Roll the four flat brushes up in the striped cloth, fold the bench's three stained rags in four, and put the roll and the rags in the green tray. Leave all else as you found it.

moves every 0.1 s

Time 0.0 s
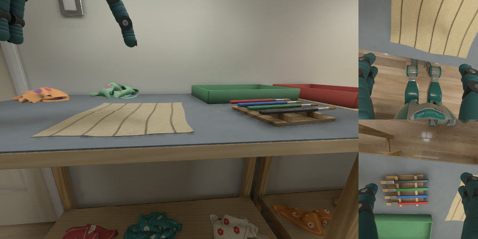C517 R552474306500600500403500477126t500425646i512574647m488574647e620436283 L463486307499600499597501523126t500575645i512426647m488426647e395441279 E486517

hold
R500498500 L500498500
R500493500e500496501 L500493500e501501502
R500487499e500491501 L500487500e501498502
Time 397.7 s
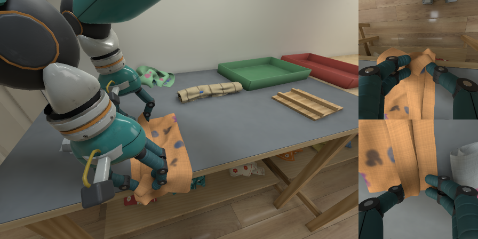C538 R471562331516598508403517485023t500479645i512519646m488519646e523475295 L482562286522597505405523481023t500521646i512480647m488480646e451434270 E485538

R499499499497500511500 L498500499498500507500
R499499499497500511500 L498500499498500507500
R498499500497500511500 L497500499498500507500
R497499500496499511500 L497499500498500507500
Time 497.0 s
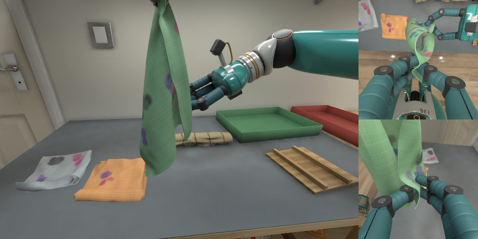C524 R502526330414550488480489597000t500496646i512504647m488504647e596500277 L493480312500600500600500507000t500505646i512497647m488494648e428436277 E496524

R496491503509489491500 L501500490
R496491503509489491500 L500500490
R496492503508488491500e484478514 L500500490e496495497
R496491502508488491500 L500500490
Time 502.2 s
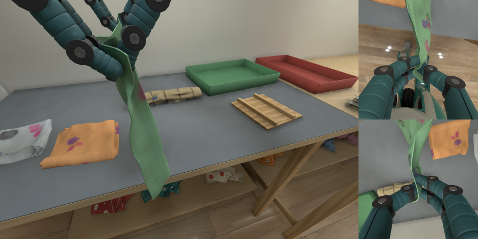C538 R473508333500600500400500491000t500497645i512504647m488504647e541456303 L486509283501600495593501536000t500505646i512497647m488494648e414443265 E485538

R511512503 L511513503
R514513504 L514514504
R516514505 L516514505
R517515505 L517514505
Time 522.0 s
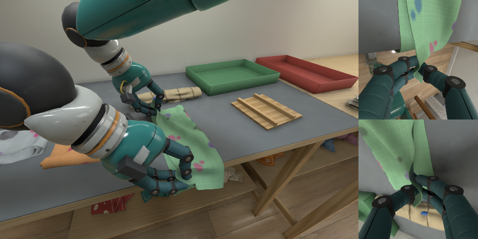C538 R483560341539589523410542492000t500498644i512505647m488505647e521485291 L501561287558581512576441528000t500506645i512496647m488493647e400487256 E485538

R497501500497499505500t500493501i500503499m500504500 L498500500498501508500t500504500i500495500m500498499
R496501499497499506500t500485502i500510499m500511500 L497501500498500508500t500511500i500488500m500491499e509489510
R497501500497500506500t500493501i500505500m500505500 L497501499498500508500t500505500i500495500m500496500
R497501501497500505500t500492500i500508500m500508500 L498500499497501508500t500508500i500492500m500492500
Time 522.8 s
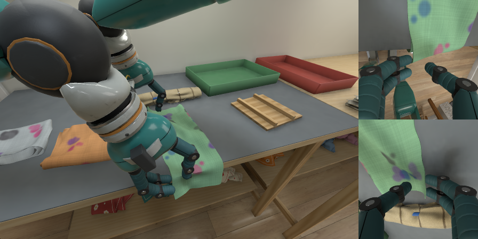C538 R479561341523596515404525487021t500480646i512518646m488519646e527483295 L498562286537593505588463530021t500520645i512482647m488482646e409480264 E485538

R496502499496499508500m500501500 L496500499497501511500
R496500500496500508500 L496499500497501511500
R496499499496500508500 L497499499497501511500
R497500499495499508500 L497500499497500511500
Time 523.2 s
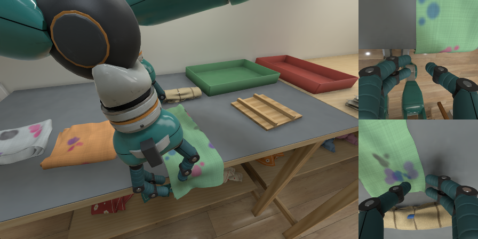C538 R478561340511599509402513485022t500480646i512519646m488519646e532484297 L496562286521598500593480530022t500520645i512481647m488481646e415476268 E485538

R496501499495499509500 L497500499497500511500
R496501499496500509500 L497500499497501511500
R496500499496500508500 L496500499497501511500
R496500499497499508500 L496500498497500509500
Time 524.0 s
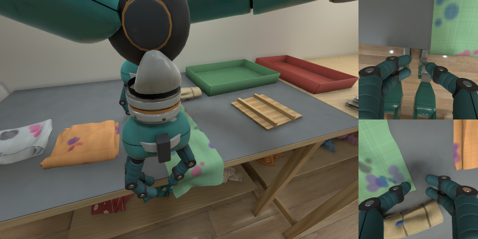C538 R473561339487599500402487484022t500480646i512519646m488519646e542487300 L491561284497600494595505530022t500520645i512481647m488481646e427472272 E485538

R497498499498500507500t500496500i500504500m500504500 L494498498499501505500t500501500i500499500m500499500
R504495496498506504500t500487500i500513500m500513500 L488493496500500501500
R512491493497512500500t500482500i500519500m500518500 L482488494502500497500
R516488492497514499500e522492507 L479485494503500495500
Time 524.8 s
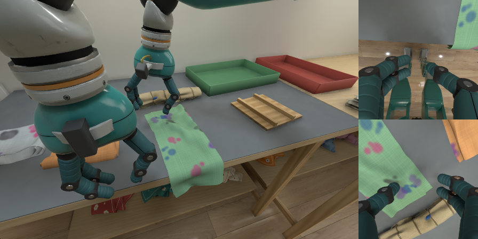C538 R483553334485599498403485519059t500462646i512538647m488537647e558484303 L476551280505600499595496530024t500521645i512480647m488480646e408464265 E485538

R515489493497514499500 L479485493503500495500e471486481
R516489492497514499500 L479485494503499495500e470488479
R516489492497515499500 L479485494502499495500e471490477
R516489493497515498500 L479486493502500495500e472490476
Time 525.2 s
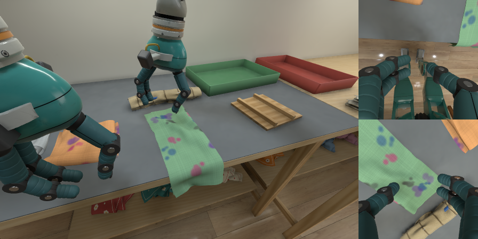C538 R490548330486599498409488541060t500461646i512538647m488537647e566482303 L467544277513599503594487530024t500521645i512480647m488480646e395458256 E485538

R515489494497513498500 L481486494502500495500
R509494495497508499500 L488492496501500497500
L496497499
R500501500
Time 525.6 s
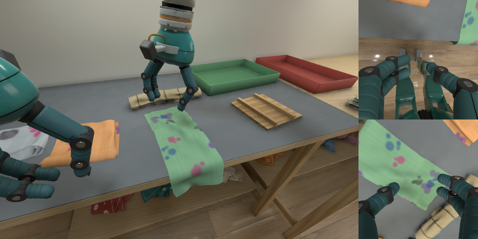C538 R493545329487599496414490550060t500461646i512538647m488537647e570480304 L463541276517598505594483530024t500521645i512480647m488480646e388455249 E485538

hold
R500501501500501500500t500504500i500496500m500496500
R499504502500507499500i500497500m500497500
R498508504500514498500t500511498i500492499m500492499
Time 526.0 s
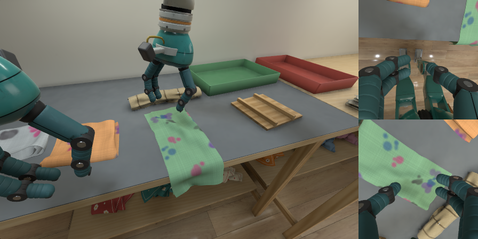C538 R493546330487599497418491556054t500464646i512536647m488535647e569481304 L463541276517598504594483530024t500521645i512480647m488480646e388456249 E485538

R498509505499517497500t500502500i500499500m500499500
R499509505499517496500t500509498i500492499m500493499
R499509505500517496500t500497501i500500501m500501501
R498509505500517497500
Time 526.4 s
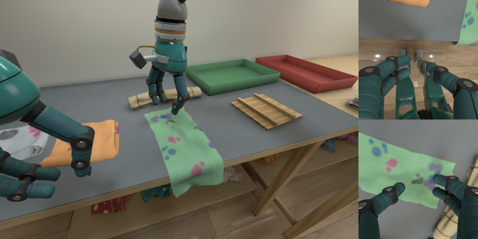C538 R492551332492600499435496576045t500469645i512531646m488531646e565483303 L463541276517599504594483530024t500521645i512480647m488480646e388456249 E485538

R499509506500517497500
R499510505499517497500m500501500e489501500
R498510505499517497500
R498509505500517497500
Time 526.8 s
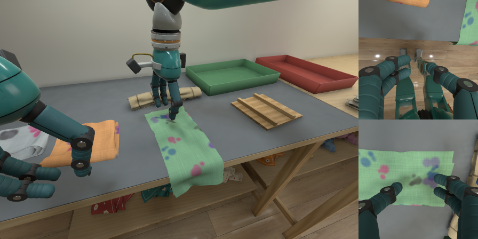C538 R492555334497600499456500590050t500466646i512532647m488533647e561484303 L463541276517599504594483530024t500521645i512480647m488480646e388455249 E485538

R499509505500517497500
R499509505499515497500
R499509504499509498500
R499509501500503499500
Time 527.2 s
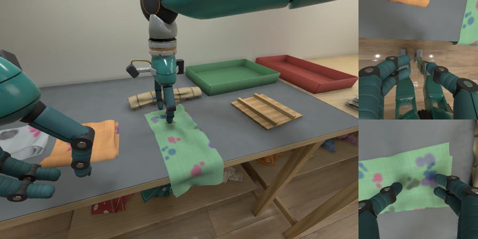C538 R491559336500600498473502596050t500466646i512532647m488533647e556486302 L463541276517599504594483530024t500521645i512480647m488480646e388456249 E485538

R500509500
R500509500
R500509500
R500508500
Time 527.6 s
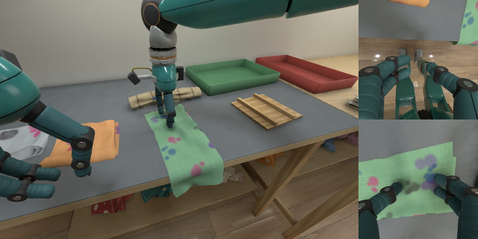C538 R491563336501600498473502596050t500466646i512532647m488533647e555488302 L463541276517599504594483530024t500521645i512480647m488480646e388456249 E485538

R502505501
R504501503
R505500503
R504500503
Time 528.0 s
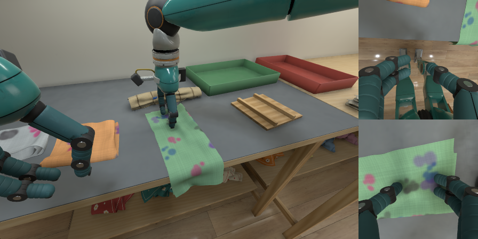C538 R493564337501600498473502596050t500466646i512532647m488533647e556489302 L463541276517599504594483530024t500521645i512480647m488480646e388456249 E485538

R504500503
R505500503
R505500502
R504500502
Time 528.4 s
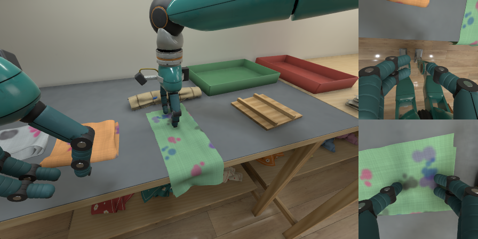C538 R495563338500600498473502596050t500466646i512532647m488533647e557489302 L463541276517599504594483530024t500521645i512480647m488480646e388456249 E485538

hold
R501500501
hold
hold
R500501500501500500500
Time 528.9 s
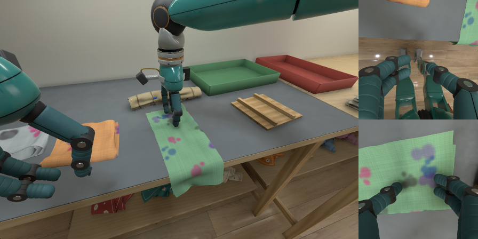C538 R495564338500600499473502596050t500466646i512532647m488533647e558489302 L463541276517599504594483530024t500521645i512480647m488480646e388456249 E485538

R500502500502500501500
R502502500
R503501501
R504501501m500501500
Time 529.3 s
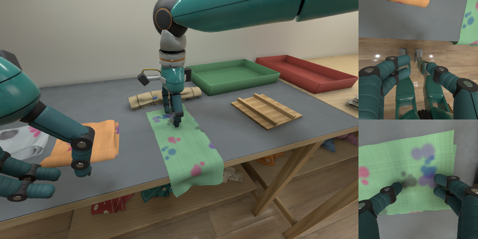C538 R496564339499600500473500596049t500466646i512532647m488532647e559489302 L463541276517598504594483530024t500521645i512480647m488480646e388456249 E485538

R505500502i500501500
R505500502i500501499
R504501502
R504501501
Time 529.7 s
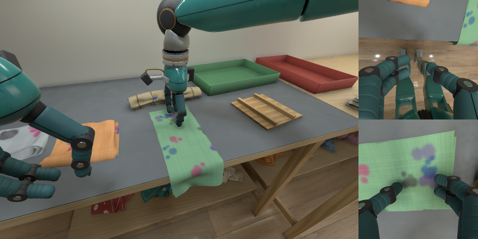C538 R498564339499600500473500596050t500466646i512533646m488533647e561489302 L463541276517599504594483530024t500521645i512480647m488480646e388456249 E485538

R504500501i500501500
R503500501
hold
hold
hold
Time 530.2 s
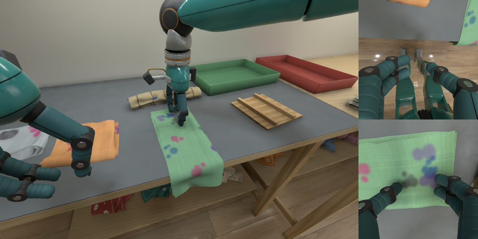C538 R499564339500600500473500596050t500466646i512533646m488533647e562489302 L463541276517599504594483530024t500521645i512480647m488480646e388456249 E485538

R500494499t500497500i500503500m500504500
R501487498
R502484499499500500500m500503500
R502485499m500501500
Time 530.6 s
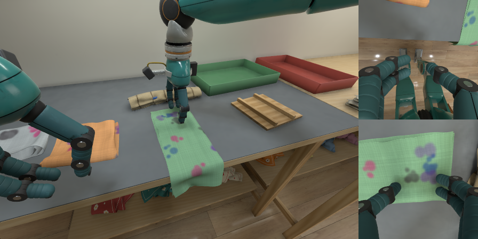C538 R499560339500600500473500596055t500463646i512536646m488536647e563487302 L463541276517599504594483530024t500521645i512480647m488480646e388455249 E485538

R501485498499500499500e502489503
R503486497500500500500
R508490491503497504500
R513495484506493509500
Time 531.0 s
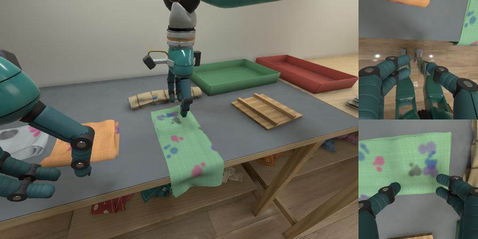C538 R501554337498600501472498596056t500463646i512536646m488536647e569483303 L463541276517598504594483530024t500521645i512480647m488480646e388455249 E485538

R516498481508491511500
R516498481508492511500
R515498481508492511500
R515498481508491511500
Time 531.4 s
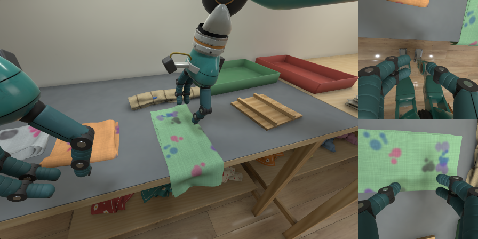C538 R507553329480597513461480590056t500463646i512536646m488536647e589484298 L463541276517598504594483530024t500521645i512480647m488480646e388456249 E485538

R515499481508491511500
R515498482508491512500
R515498482508492512500
R515499482508492511500
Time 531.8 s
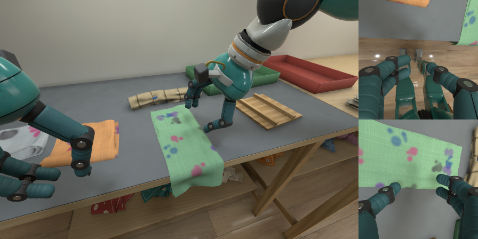C538 R514552321462590521455462581056t500463646i512536646m488536647e607484289 L463541276517598504594483530024t500521645i512480647m488480646e388456249 E485538

R515499482508491511500e533493476
R515498482508491511500
R515498482508492511500
R515499482508492512500
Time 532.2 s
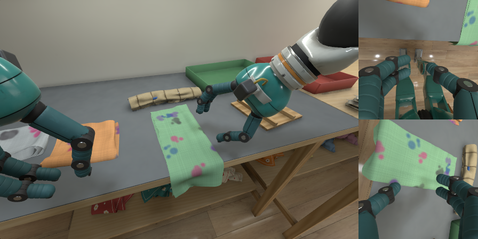C538 R520551314445579526453445569056t500463646i512536646m488536647e620482278 L463541276517598504594483530024t500521645i512480647m488480646e388456249 E485538

R515499482508492512500
R515499482508491511500
R514498482509491511500
R515499483509492511500
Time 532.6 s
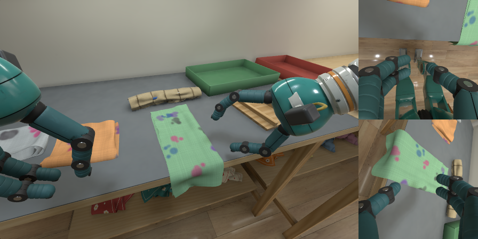C538 R526550306429565528456429554056t500463646i512536646m488536647e630478267 L463541276517598504594483530024t500521645i512480647m488480646e388456249 E485538

R515499483508492512500
R514499484508492512500
R511505489508492511500
R508511494508492510500
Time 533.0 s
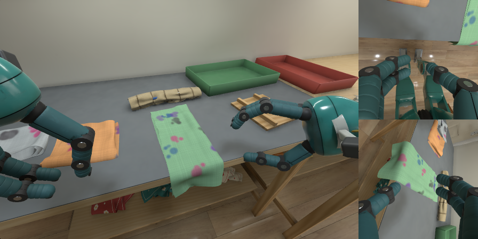C538 R532550299416549525463416539056t500463646i512536646m488536647e635477259 L463541276517598504594483530024t500521645i512480647m488480646e388456249 E485538

R506514496508492510500
R506514496507492510500
R506514496507493510500
R506513497508493510500
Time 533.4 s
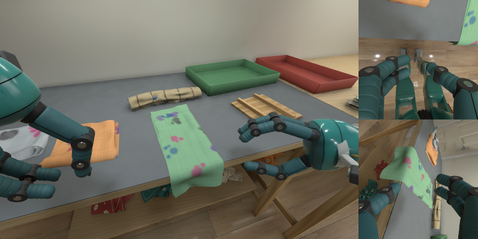C538 R534556297408533520472407525056t500463646i512536646m488536647e634483259 L463541276517598504594483530024t500521645i512480647m488480646e388456249 E485538

R506514496508493510500
R506514497508492510500
R506514497507492510500
R506514497507493510500
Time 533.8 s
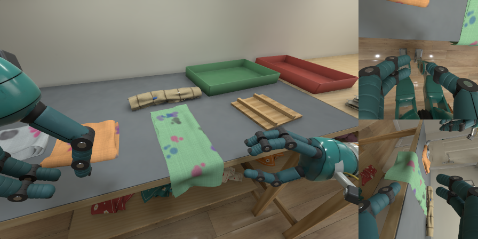C538 R537561295402516511485402511056t500463646i512536646m488536647e631493260 L463541276517599504594483530024t500521645i512480647m488480646e388456249 E485538

R506514496508493510500
R505513496508493509500
R503508498504496505500
R501502500501499502500
